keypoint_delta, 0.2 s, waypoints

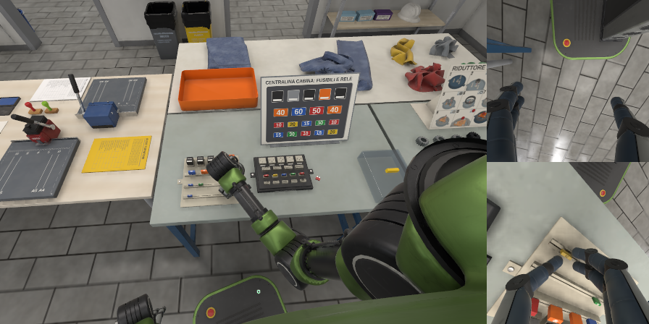R -52 820 407, -13 99 -9, -64 -16 -75, 13, tips 0 -16 146, 12 14 146, -12 14 146. L -271 935 -69, -3 100 3, 24 4 -97, 126, tips 0 75 145, 12 -74 147, -12 -74 147. Base. Head -21 56. Camera 1655, 0 83 56, 100 0 0

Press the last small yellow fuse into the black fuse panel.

R501501501493497492505501507t500506499i500496500m500496500 L500500500 E500500
